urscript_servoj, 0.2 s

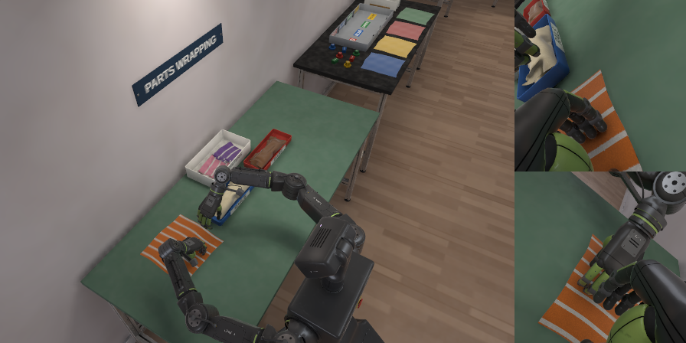R joints 88 27 -79 57 114 -78 -60, 587 -119 118, 0 -1 -100, 3 100 -1, 43, tips 15 18 124, 21 76 125, 4 76 125, -13 76 122, -28 78 109. L joints 72 9 -61 46 92 -77 -64, 588 12 15, 0 -1 -100, 3 100 -1, 44, tips 15 -17 124, 21 -76 125, 4 -76 125, -13 -77 122, -28 -78 110. Torso joints 349. Base. Camera -75 551 1407, 37 -57 -73, -84 -53 -1
servoj([1.5347, 0.4727, -1.3733, 0.9938, 1.9906, -1.3675, -1.0512]) # right
rq_move(141) # right
set_thumb([0.015, 0.018, 0.124]) # right
set_index([0.021, 0.076, 0.125]) # right
set_middle([0.004, 0.076, 0.125]) # right
set_ring([-0.013, 0.076, 0.122]) # right
set_little([-0.028, 0.078, 0.109]) # right
servoj([1.2529, 0.1589, -1.0631, 0.7990, 1.6072, -1.3448, -1.1126]) # left
rq_move(139) # left
set_thumb([0.015, -0.017, 0.124]) # left
set_index([0.021, -0.076, 0.125]) # left
set_middle([0.004, -0.076, 0.125]) # left
set_ring([-0.013, -0.077, 0.122]) # left
set_little([-0.028, -0.078, 0.110]) # left
set_torso([0.349])
set_base([0.000, 0.000, 0.0000])

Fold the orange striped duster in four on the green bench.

set_ring([-0.013, 0.077, 0.122]) # right
set_little([-0.027, 0.078, 0.109]) # right
servoj([1.2174, 0.2115, -1.0667, 0.9318, 1.5936, -1.3341, -1.0405]) # left
set_middle([0.004, -0.077, 0.125]) # left
set_base([0.000, 0.000, -0.0001])
